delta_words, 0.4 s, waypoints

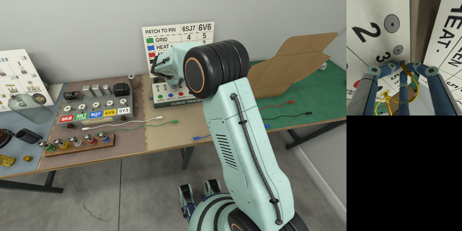R 33 550 623, 36 78 52, 42 -63 65, 15, tips 0 -19 147, 12 7 145, -12 5 144. Base. Head -10 56. Camera 621, 0 83 56, 100 0 0

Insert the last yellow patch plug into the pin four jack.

R right 3 up 4 away 4 tipnear 13 cw 2 tipleft 10 open 8t500495500i503502500m497502500 B500500500
